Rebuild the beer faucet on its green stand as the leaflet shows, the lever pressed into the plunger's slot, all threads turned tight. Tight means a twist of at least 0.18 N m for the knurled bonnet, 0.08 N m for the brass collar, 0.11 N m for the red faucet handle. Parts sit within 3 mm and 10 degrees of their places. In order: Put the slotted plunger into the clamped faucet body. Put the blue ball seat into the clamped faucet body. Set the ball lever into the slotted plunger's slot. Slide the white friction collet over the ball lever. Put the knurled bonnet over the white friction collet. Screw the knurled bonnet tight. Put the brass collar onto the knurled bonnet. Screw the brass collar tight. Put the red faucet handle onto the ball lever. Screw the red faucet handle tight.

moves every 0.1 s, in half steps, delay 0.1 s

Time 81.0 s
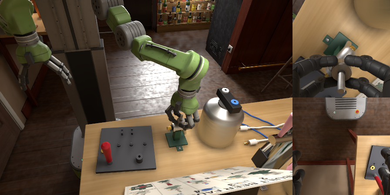C542 R413601377500600500598500520126t518426647i518574647m482574647r482426647e364566430 L534638361500600501573501432010t519513630i518487629m482490631r482512629e485577420

L499498501499452499500t500508501m500489501r500508502
L499498501500422500500t500503500m500496500r500503501
L499496501500398500500i500499500m500499500
L499498501500388500500t500499500m500501500
L499498501500386500500
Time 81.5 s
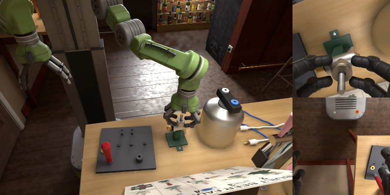C542 R413601377500600500598500520126t518426647i518574647m482574647r482426647e364565430 L534638361500600500600500493025t519521630i518480630m482479630r482520630e485575420

L499498501500388500500
L499498501500388500500
L499498501501386499500
L499498501501386499500
L499498501499386499500
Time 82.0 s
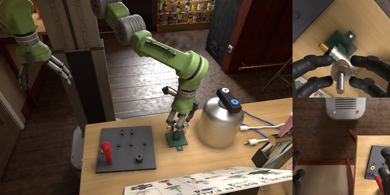C542 R413601377500600500598500520126t518426647i518574647m482574647r482426647e364565430 L534638361500600501554499584025t519520631i518480630m482480631r482520630e485571420

L499498501499386499500
L499498501500388500500
L499498501500388500500
L499498501499386499500
L499498501499386499500
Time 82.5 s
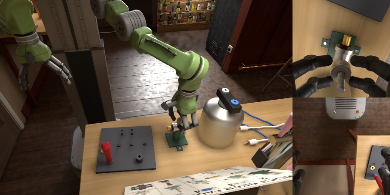C542 R413601377500600500598500520126t518426647i518574647m482574647r482426647e364565430 L534638361500600501451499587025t519520631i518480630m482480631r482520630e485567420

L499498501499388499500
L497498503500386500500
L497498503500386500500
L499498501499386499500
L499498501499386499500
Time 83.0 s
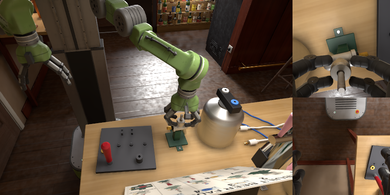C542 R413601377500600500598500520126t518426647i518574647m482574647r482426647e364565430 L534638361500600500400500498025t519520631i518480630m482480631r482520630e485562419

L499498501500388500500
L499498501500388500500
L499498501500390500500
L497498500499410499500
L499498501501436499500
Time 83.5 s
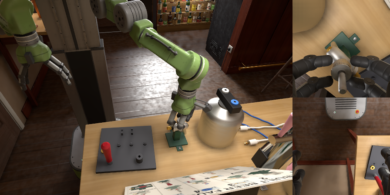C542 R413601377500600500598500520126t518426647i518574647m482574647r482426647e364565430 L534638361500600500451500413025t519520631i518480630m482480631r482520630e486558419

L499498501500466500500
hold
hold
hold
Lt500495500i500505500m500505500r500495500
Le499506501
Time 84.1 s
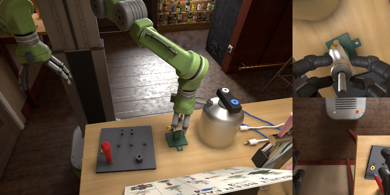C542 R413601377500600500598500520126t518426647i518574647m482574647r482426647e364565430 L534638361500600500471500404024t519520631i518480630m482480631r482520630e486557419

Lm500505500r500495500
Re500498500 Lt500497500i500505500m500505500r500495500e499512501
Li500505500m500505500r500495500
Lt500497500m500505500r500495500e499512501
Lt500502500i500499500m500505500r500495500
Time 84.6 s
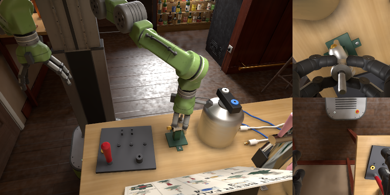C542 R413601377500600500598500520126t518426647i518574647m482574647r482426647e364565430 L534638361500600500471500404012t519514631i518487631m482488631r482513631e486559419

L499498501500504500500i500499500m500506500r500500499e499512501
L499500501500524500500
L499500501500548500500m500506499r500501499
L499498501500578500500t500496499i500504498m500504497r500495498
L500498500500602500500t500493497i500509496m500506495r500491496
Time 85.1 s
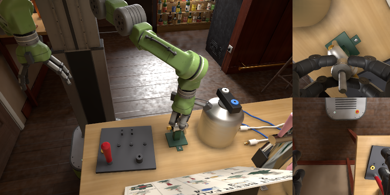C542 R412601377500600500598500520126t518426647i518574647m482574647r482426647e364566430 L534638361500600500447500415015t519516631i518485631m482493631r482512630e485562419

L499498499500612500500t500492496i500512494m500508494r500488495
L499498499500614500500r500492496
L499498499500614500500
L497498500500614500500
L497498500500614500500
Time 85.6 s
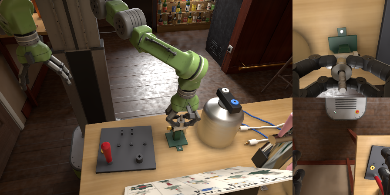C542 R413601377500600500598500520126t518426647i518574647m482574647r482426647e364566430 L534638361501600500400501504013t519514630i518485631m482495630r482508629e485565420

L496498499501614501500
L496498499501612501500
L494498500500614500500
Re500498500 L494498500500614500500e499522501
L493498502501614499500
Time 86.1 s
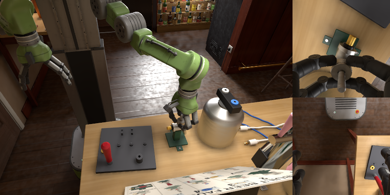C542 R413601377500600500598500520126t518426647i518574647m482574647r482426647e364566430 L534638361500600500456500590013t519514630i518485631m482495630r482508629e485569420

L493498502501614499500
L493498502501614501500
L495498503501614501500i500512493m500506496
L493498505501614499500
L493498505500614497500
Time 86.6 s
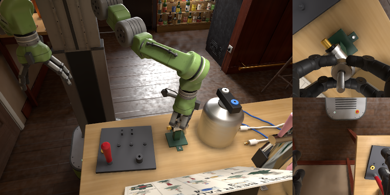C542 R413601377500600500598500520126t518426647i518574647m482574647r482426647e364565430 L534638360500600500559500581013t519514631i518485631m482495630r482508629e485573420

L495498506500614500500
L495498506500614500500
L496498504500614500500
L498498506500614500500
L498498506500610500500
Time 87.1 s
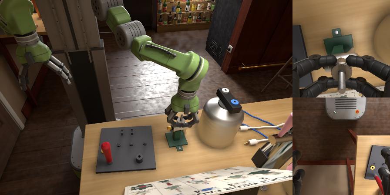C542 R413601377500600500598500520126t518426647i518574647m482574647r482426647e364565430 L534638360500600500599500487013t519514630i518485631m482495630r482508629e485576420

L498498506500590500500
L499498504500564500500
L499498504500534500500i500513492m500505497
L499498504500512500500
hold
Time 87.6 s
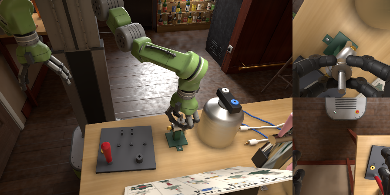C542 R413601377500600500598500520126t518426647i518574647m482574647r482426647e364565430 L534638360500600500574500432012t519514630i518485631m482495630r482509629e485579420

hold
L500498506500516500500
L500498506500534500500
L499498504500540500500
L500498503500536500500
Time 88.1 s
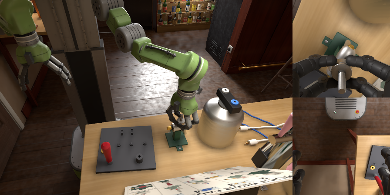C542 R412601377500600500598500520126t518426647i518574647m482574647r482426647e364565430 L534638360500600500562500421012t519513630i518486630m482495630r482509629e485579420

L500498503500522500500t499494496m500503498r500492496
hold
hold
Lt500496497i500509495m500502499r500494497
Lt500499499i500503499m500501500r500498499
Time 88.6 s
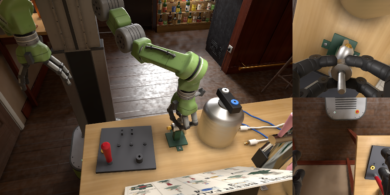C542 R412601377500600500598500520126t518426647i518574647m482574647r482426647e364565430 L534638360500600501551501414010t519513630i518486630m482496629r482508629e485579420

Lt500501500i500499500m500499500r500501500
L500496503t500502500
L500484503t500502500i500497500m500498500r500502500
L500470503t500503500i500497500m500497500r500502500
L500444503t500505499i500494499m500493499r500507500
L493428502499494499500t499508500i500491500m500484500r500511501
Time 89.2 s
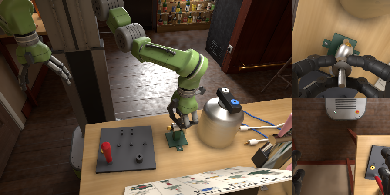C542 R413601377500600500598500520126t518426647i518574647m482574647r482426647e364565430 L534635361500600501550500414016t519515630i518484630m482493630r482511629e485579420

L464432495499472499500t499506500i500494500m500486501
L429448490497452500500i500498501
L401474488496440499500i500501500
L386500487496432499500
L382518489494430500500t500499500r500501500e451510534
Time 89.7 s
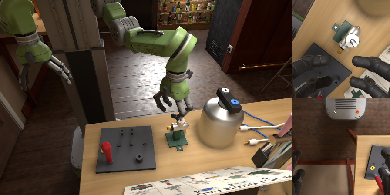C542 R413601377500600500598500520126t518426647i518574647m482574647r482426647e364565430 L521621359502600498575497434030t518523630i518477631m482478631r482521630e478573423

L383530490493430502500
L386540490493432502500
L390544488492432503500
L393550485492430503500
L396554482492432503500
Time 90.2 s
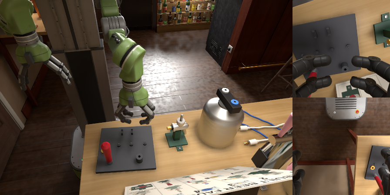C542 R412601377500600500598500520126t518426647i518574647m482574647r482426647e364565430 L489629355505600494600494493028t518522630i518478630m482478631r482522630e467576433

L404560476490434505500
L413564468490436505500
L434562457492454503500
L455554452493474502500
L478538459
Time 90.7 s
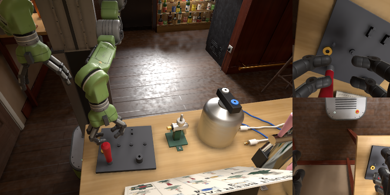C542 R412601377500600500598500520126t518426647i518574647m482574647r482426647e364566430 L465645347508599490587498549028t518522630i518478630m482478631r482522630e463578430

L493522472
L498510487
L500502497497500500500
hold
L500498503
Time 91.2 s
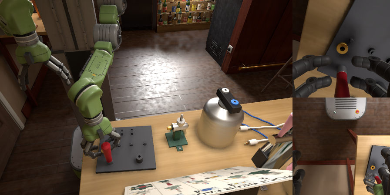C542 R412601377500600500598500520126t518426647i518574647m482574647r482426647e364566430 L462652340508599489585499553028t518522630i518478630m482478631r482522630e462579423

L500500503e501486499
Re500496500 L501512501e501492499
L503524503
L502532504499500501500
L501532501
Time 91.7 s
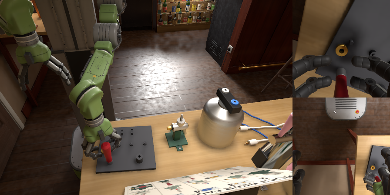C542 R412601377500600500598500520126t518426647i518574647m482574647r482426647e364565430 L462655340508599489585499553028t518522630i518478630m482478631r482522630e462579423

L500530503
L500524503
L499512501
hold
hold
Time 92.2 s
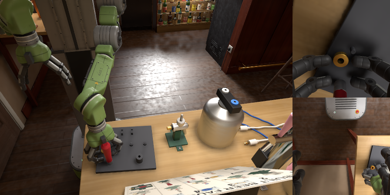C542 R412601377500600500598500520126t518426647i518574647m482574647r482426647e364565430 L462661340507599488585500553028t518522630i518478630m482478631r482522630e462581422

L500500503
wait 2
Lt500495500i500504500m500505500r500495500
Lr500490500
Li500504500m500505500r500495500
Lt500498501i500504501m500505500r500495500
Lt500503500i500499500m500505500r500497500
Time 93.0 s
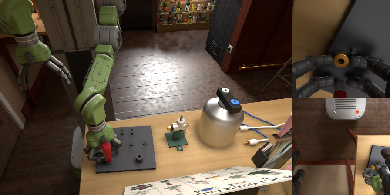C542 R412601377500600500598500520126t518426647i518574647m482574647r482426647e364565430 L462662340507599488585500553021t518518630i518481630m482482631r482516631e462581422

Lt500501499i500501499m500502499r500498499
Lt500499498i500504497m500503497r500496497
Lt500495499i500508498m500505497r500494497
L500494500i500507498
L499488501t500496499
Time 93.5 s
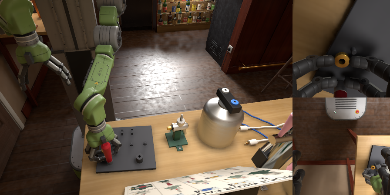C542 R412601377500600500598500520126t518426647i518574647m482574647r482426647e364565430 L462662340507599488585500553019t518518629i518483629m482488628r482511628e462581422

L499478501t500495498i500507498m500503500r500497500
L500468503
L501464501m500501500
L500468500
L499478501
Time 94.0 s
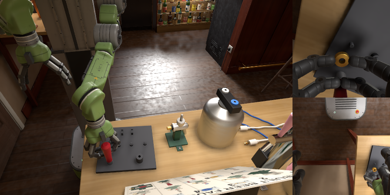C542 R412601377500600500598500520126t518426647i518574647m482574647r482426647e364565430 L462655340507599488585500553018t518517631i518484630m482492628r482507628e462579424

L500490503
hold
hold
hold
hold
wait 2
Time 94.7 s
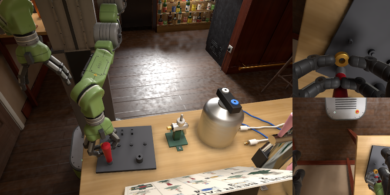C542 R412601377500600500598500520126t518426647i518574647m482574647r482426647e364565430 L463653340507599488585500553018t518517631i518484630m482492628r482506628e462578424

L496494507500490500500
L492488515500478503500
L491478532499462507500
L496466550499442510500
L518452561501422511500
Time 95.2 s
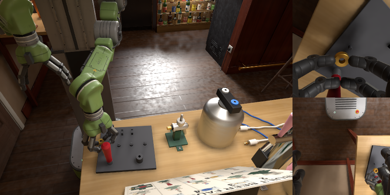C542 R412601376500600500598500520126t518426647i518574647m482574647r482426647e364565430 L461649345506599489571503571018t518517631i518484630m482492628r482506628e462578427

L541440563502408515500
L560438556502400515500
L574442547505396512500
L582448538508394512500
L584452532508394512500
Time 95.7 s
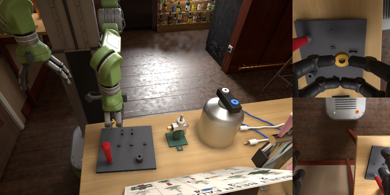C542 R412601377500600500598500520126t518426647i518574647m482574647r482426647e364565430 L475634360501600494488506599018t518517631i518484630m482492628r482506628e464570439

L584456526509394511500
L582460522512394508500
L583464515512394505500
L500498503500500500500
hold
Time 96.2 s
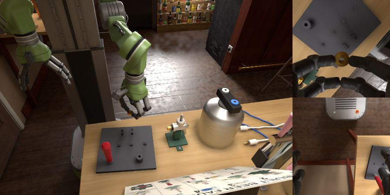C542 R413601377500600500598500520126t518426647i518574647m482574647r482426647e364565430 L490626364495600499429498571018t518517631i518484630m482491628r482506628e466564438

L500498503
L500498503
hold
L499498501
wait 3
Le500508500
Le501522499
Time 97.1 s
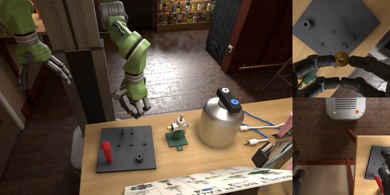C542 R413601377500600500598500520126t518426647i518574647m482574647r482426647e364565430 L489626364495600499429497570018t518517631i518484630m482491628r482506628e466564438

hold
hold
R500506500 L504496504501494501500
R500516497 L512492505501486501500
R501524496 L531484504503468503500
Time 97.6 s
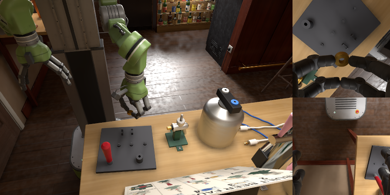C542 R413601377500600500598500520126t518426647i518574647m482574647r482426647e364566430 L489626365495600499428497569018t518517631i518484630m482491628r482506628e466566437

R499500501 L499498501500500500500
hold
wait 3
R503506500 Le500488500
R507514495
R508522491
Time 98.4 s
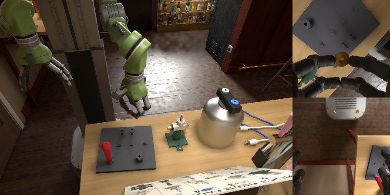C542 R413603376500600500598500520126t518426647i518574647m482574647r482426647e364566429 L489625364495600499428497569018t518517631i518484630m482491628r482506628e466565437

R509528490
R511530488
R511530488e507514493
R509528490
R511526491
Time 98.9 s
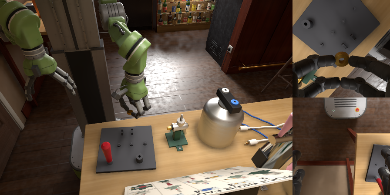C542 R416610373500600501598500520126t518426647i518574647m482574647r482426647e367571427 L489625364495600499428497569018t518517631i518484630m482491628r482506628e466564437

R508524491
R507520493
hold
hold
R499500501
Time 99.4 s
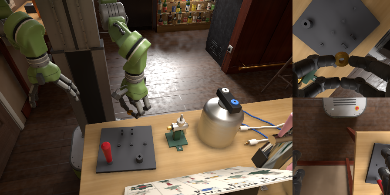C542 R418615370500600500598500520126t518426647i518574647m482574647r482426647e368575425 L489626364495600499428497569018t518517631i518484630m482491628r482506628e466564437

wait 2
Le500508500
hold
L501498501500498500500
L499498501500500500500
hold
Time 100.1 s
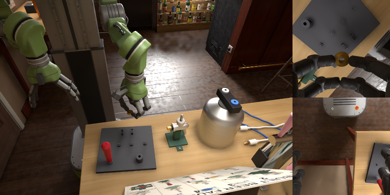C542 R418615370500600500598500520126t518426647i518574647m482574647r482426647e368575425 L489626365495600500428496569018t518517631i518484630m482491628r482506628e466565437

hold
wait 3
L502498491500496500500
L506498478500490500500e507504477
L508496461501482501500
L514496448501474501500
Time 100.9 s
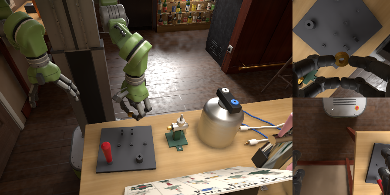C542 R418615371500600500598500520126t518426647i518574647m482574647r482426647e368575425 L490626361494600500424496565018t518517631i518484630m482491628r482506628e467566435

L521492443501468501500
L528490450504462501500
L548482476506448502500
L571476501507436504500
L582472522509430502500
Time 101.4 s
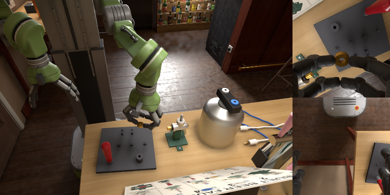C542 R418615370500600500598500520126t518426647i518574647m482574647r482426647e368575425 L500623350492600502405491530018t518517631i518484630m482491628r482506628e474562420

L586472533511428502500
L586478539511428502500
L585486543513432501500
L573492544511440499500
L559494539510452498500
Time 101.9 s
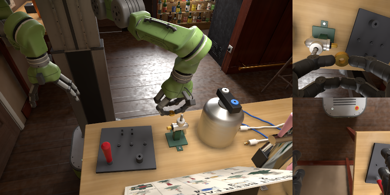C542 R418615370500600500598500520126t518426647i518574647m482574647r482426647e368575425 L523618359486599506407489464018t518517631i518484630m482491628r482506628e484554417

L540496530507468498500
L522498520504480498500
L509498511
L502498504501498499500
L497498500
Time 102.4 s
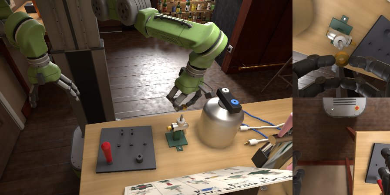C542 R418615370500600500598500520126t518426647i518574647m482574647r482426647e368575425 L532617365485599507418492443018t518517631i518484630m482491628r482506628e489551418

hold
hold
hold
L497508503500498500500
L496518502500496500500
L496526499500494500500
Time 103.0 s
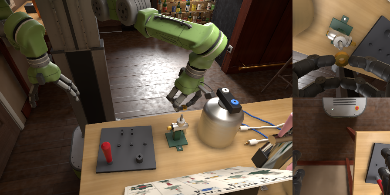C542 R418615370500600500598500520126t518426647i518574647m482574647r482426647e368575425 L532618365485599507418492443018t518517631i518484630m482491628r482506628e489552417

L496530499500494500500
L497526500
L499518501
L499514501499498499500
L497514503
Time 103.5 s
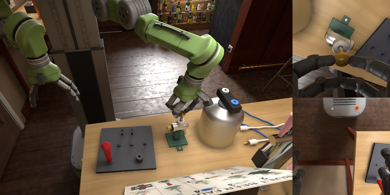C542 R418615370500600500598500520126t518426647i518574647m482574647r482426647e368575425 L531626364485599507420492440018t518517631i518484630m482491628r482506628e490555417

L496518502
L497520500
L499516501
L499512501
hold
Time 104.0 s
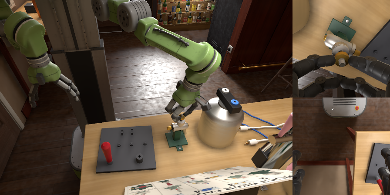C542 R418615370500600500598500520126t518426647i518574647m482574647r482426647e368575425 L531631364485599507421492439018t518517631i518484630m482491628r482506628e490557417

hold
Re500498500 L500500503500524500500e501516496
L504500504500552500500
L509500505500580500500
L512500505500600500500
